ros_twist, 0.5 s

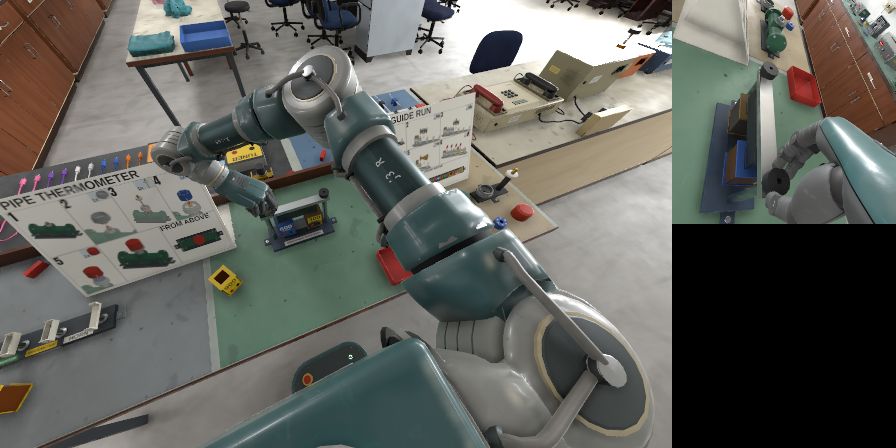R 524 8 170, 0 0 -100, -49 -87 0, 21, tips 15 28 124, 23 65 125, 6 63 125, -10 43 56, -22 42 51. Base. Head -24 57. Camera 117 -28 657, 49 -22 -84, -41 -91 0

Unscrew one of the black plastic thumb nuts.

twist: {linear: {x: 0.001, y: 0.000, z: 0.000}, angular: {x: 0.00, y: 0.00, z: 1.99}}
gripper: {position: 0.006}
thumb: {thumb_x: 0.001, thumb_y: 0.009, thumb_z: -0.005}
index: {index_x: 0.000, index_y: -0.005, index_z: -0.003}
middle: {middle_x: -0.001, middle_y: -0.006, middle_z: -0.003}
ring: {ring_x: 0.000, ring_y: 0.000, ring_z: 0.000}
little: {little_x: 0.000, little_y: 0.000, little_z: 0.000}
cmd_vel: {linear: {x: 0.000, y: 0.000}, angular: {z: 0.000}}
head: {pan: 0.00, tilt: 0.00}
